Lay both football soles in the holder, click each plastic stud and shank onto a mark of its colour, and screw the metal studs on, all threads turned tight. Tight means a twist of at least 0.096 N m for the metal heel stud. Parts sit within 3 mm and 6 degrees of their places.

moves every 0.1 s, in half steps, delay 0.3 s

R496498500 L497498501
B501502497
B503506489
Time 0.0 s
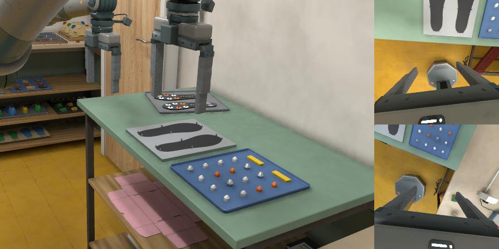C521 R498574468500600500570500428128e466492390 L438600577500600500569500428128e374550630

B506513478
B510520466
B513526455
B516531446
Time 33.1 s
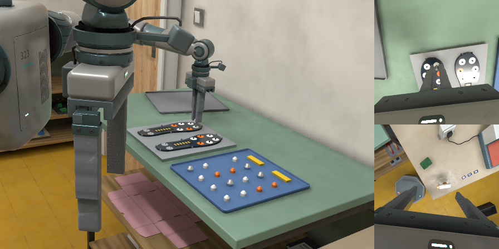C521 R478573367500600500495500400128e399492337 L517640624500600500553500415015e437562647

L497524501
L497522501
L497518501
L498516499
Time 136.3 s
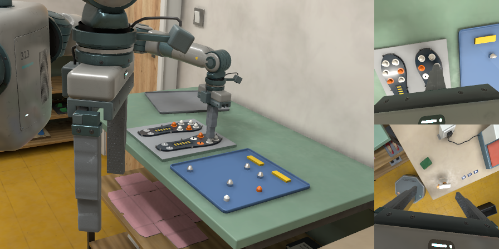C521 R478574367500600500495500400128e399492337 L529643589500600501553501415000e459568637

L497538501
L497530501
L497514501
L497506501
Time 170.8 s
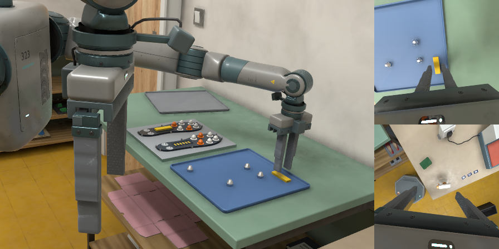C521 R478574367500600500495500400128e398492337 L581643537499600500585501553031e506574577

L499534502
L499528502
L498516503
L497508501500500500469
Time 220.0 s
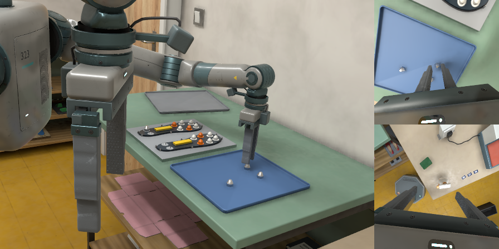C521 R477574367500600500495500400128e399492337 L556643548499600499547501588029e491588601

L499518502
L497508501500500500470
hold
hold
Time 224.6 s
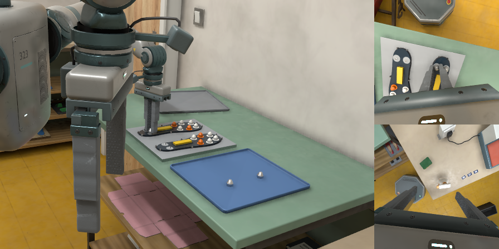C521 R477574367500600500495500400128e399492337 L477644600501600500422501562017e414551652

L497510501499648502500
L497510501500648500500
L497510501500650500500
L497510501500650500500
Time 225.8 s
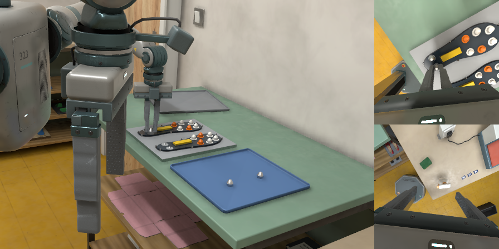C521 R477574367500600500495500400128e399492337 L477644600500600499599500512017e414550651

L500508504500650500500
L501508503500650500500
L501508503500650500500
L501508503501650498500
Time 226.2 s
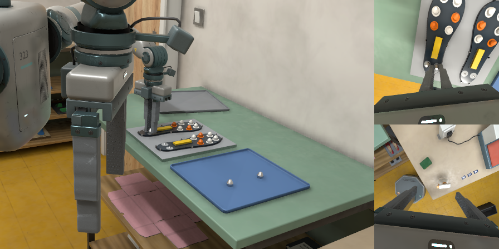C521 R477574367500600500495500400128e399492337 L476644600499600500576501435017e415551651

L501508503501650498500
L501508503501642498500
L501508503500602500500
L501508503500558500500
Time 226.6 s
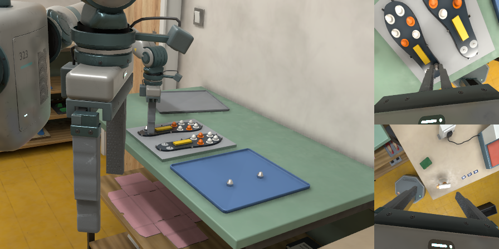C521 R477574367500600500495500400128e399492337 L476644600499600500502500400017e415551651

hold
L500508500
hold
hold
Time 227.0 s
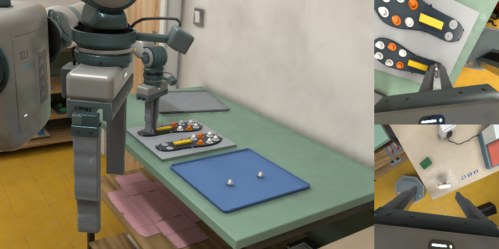C521 R477574367500600500495500400128e399492337 L476644600500600501450500413017e415550651

L500508500498500499510
L500508500498500499506
hold
hold
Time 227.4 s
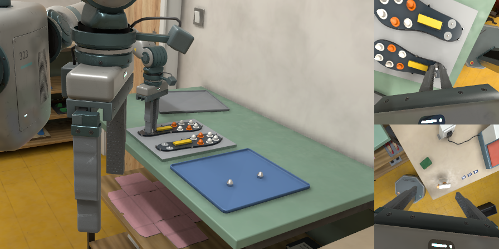C521 R477574367500600500495500400128e399492337 L476644600500600501448501414017e415550651

L496490500501474498500
L496480500503428499500
L497476501502386501500
L500482500500362500500
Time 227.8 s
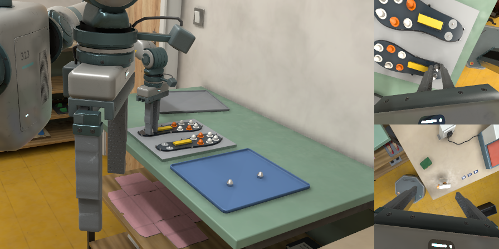C521 R478573367500600500495500400128e399492337 L477646600500600500449500414023e415550651

Re501500498 L500490500500354500500e497506501
L500496500500352500500e496506502
L498498499500354500500
L497500501500354500500
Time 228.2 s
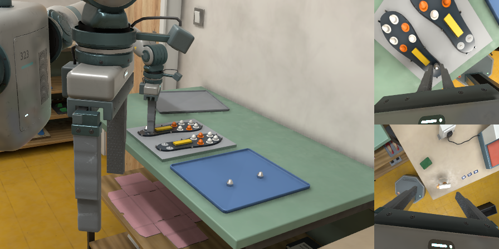C521 R478573367500600500495500400128e399492337 L477643600500600501507501400023e415549651

L498500499500354500500
L498500499500352500500
L498498499500352500500
L498498499500354500500
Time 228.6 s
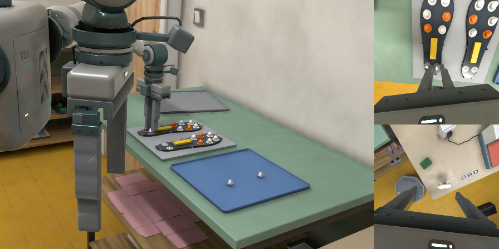C521 R478573367500600500495500400128e399492337 L477643600499600500578501438023e414550651

L498498499501354498500
L498498499501354498500
L498498499501354498500
L497498501500354500500
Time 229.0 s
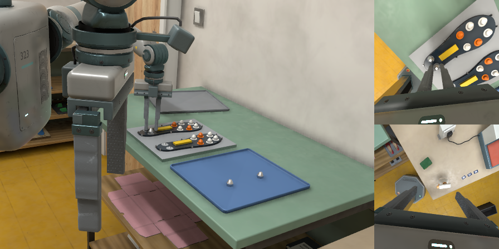C521 R478573367500600500495500400128e399492337 L477643600499600500599501516023e414550651

L497498501500352500500
L498498499500352500500
L498498499500352500500
L498500499501354498500
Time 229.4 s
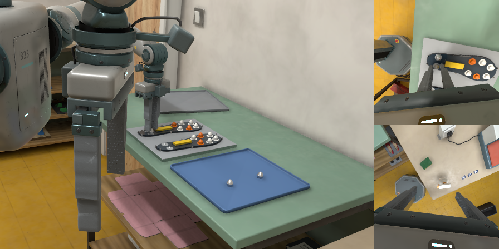C521 R478573367500600500495500400128e399492337 L476643600500600500555501584023e414549651

L500500500501354498500
L498500499500354500500
L498498499500354500500
L498504499500352500500
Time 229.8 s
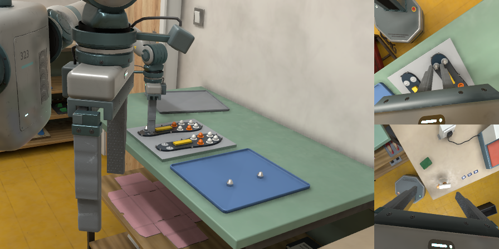C521 R478573367500600500495500400128e399492337 L477643600500600500475500597023e414549651

L497512501500352500500
L497518501500374500500
L499514502500418500500
L500506500500460500477
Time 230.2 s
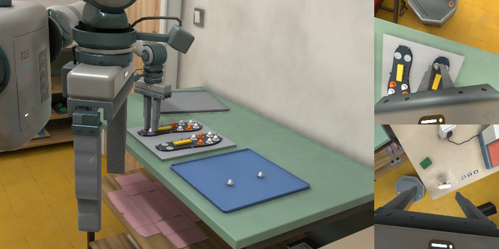C521 R478573367500600500495500400128e399492337 L477643600500600500412500547023e414549651

hold
hold
L497498501
L497498501501522498500
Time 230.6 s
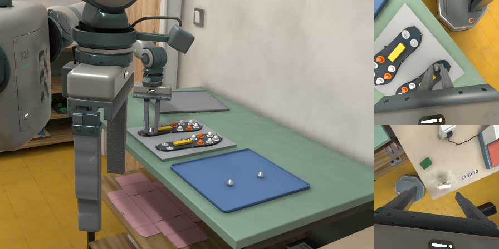C521 R478573367500600500495500400128e399492337 L477645600500600500400500502017e414550651

L497498501501566498500
L498498499500608500500
L498498499500634500500e499508502
L498500499500642500500
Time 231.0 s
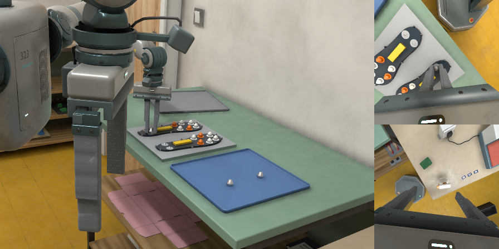C521 R478573367500600500495500400128e399492337 L477645600501600500400501507017e414550651

L498500499500646500500
L498500499500646500500
L497500501500646500500
L497500501500646500500
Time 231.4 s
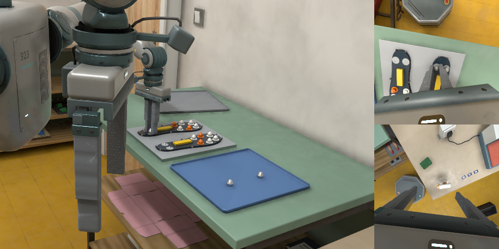C521 R478574367500600500495500400128e399493337 L477645600500600500430500572017e414551651

L497500501500648500500
L497500501500648500500
L497500501500648500500
L497500501500646500500
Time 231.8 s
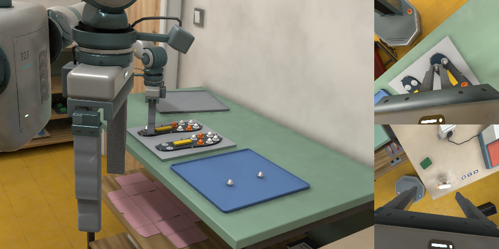C521 R478574367500600500495500400128e399493337 L477645600500600500506500600017e414551651

L497500501500646500500
L497500501500646500500
L497500501500648500500
L498500503500648500500
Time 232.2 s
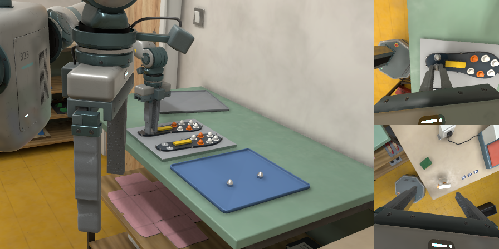C521 R478574367500600500495500400128e399493337 L477645600500600499578501563017e415551651

L498500503500648500500
L499500502500646500500
L499500502500646500500
L499500502500646500500
